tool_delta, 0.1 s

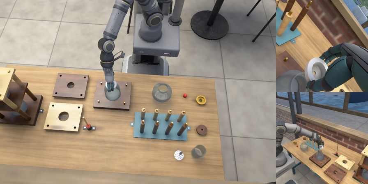R -111 1015 547, 0 100 0, 3 0 -100, 50, tips 13 7 105, 18 70 105, 3 70 105. Base. Camera 1206, 2 90 45, 100 -3 0

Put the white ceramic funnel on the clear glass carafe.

R497478514500500510485t502521498i499487498m501491498
